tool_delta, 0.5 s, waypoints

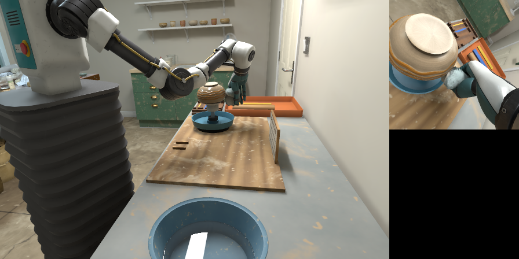R 168 288 1047, 7 98 -20, -16 21 97, 0, tips 17 46 122, 22 59 125, 4 56 125, -13 51 122, -28 54 109. Base. Camera 412, -2 36 93, 100 5 0

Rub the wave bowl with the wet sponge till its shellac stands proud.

R495518459500482494500t501521489i498483493m500493496 B500500500
